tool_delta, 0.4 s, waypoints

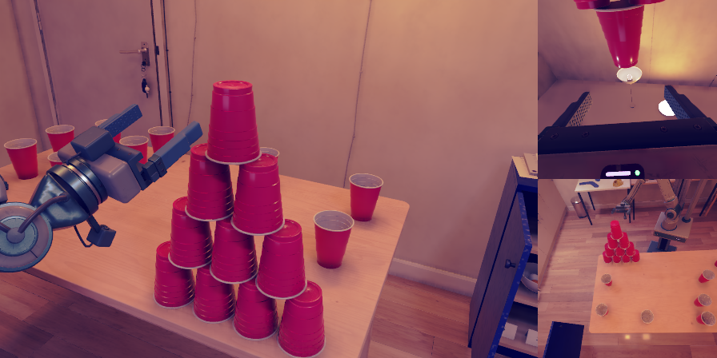R -141 178 548, 56 -34 75, -81 -1 59, 110. Base. Camera 620, 1 43 90, 100 -3 0

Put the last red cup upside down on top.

done
